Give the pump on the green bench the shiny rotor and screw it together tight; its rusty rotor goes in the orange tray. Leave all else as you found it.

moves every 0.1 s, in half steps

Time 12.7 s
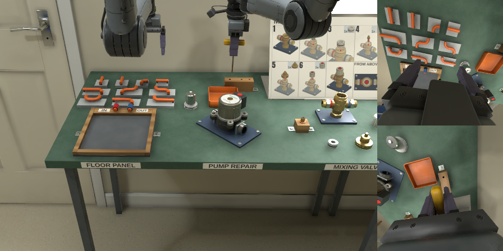C535 R542638562500600500511500599021e575578477 L465633554500600500600500498094e462583463

R523498417500538500500
R526498402498546499500
R530498395498550499500
R533498393498550499500e541510399
R532498395500548500500
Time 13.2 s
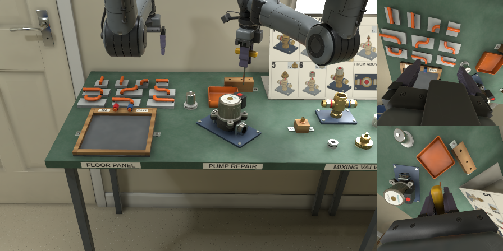C535 R549637535500600500551500586021e585584452 L465633554500600500600500498094e462583463

R530496398500548500500
R525498409500542500500
R520498429498534499500
R515498451498524499500e533490465
R508500473500514500500e523494483
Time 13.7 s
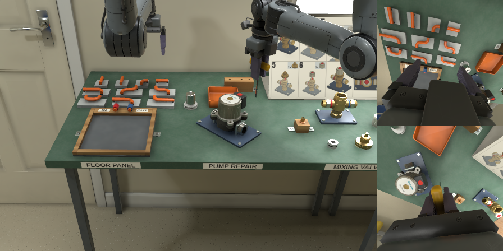C535 R556636513500600500578500562021e597581433 L465633553500600500600500498094e462583463

R503500486500506500500e513496493
R500500496e504498500
Re501500503
hold
hold
